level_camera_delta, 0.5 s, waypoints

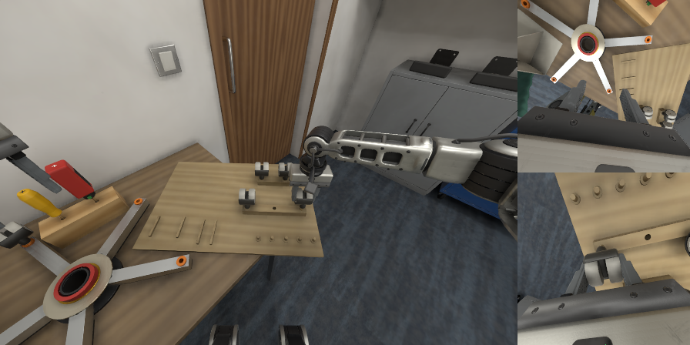R 143 455 328, -1 100 -6, -100 -1 4, 49. L -362 222 151, 1 100 -1, 40 0 91, 62. Base. Head 0 46. Camera 529, 0 72 69, 100 0 0

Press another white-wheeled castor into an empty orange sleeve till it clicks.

R527449536516548495490 L500500500 B500500500
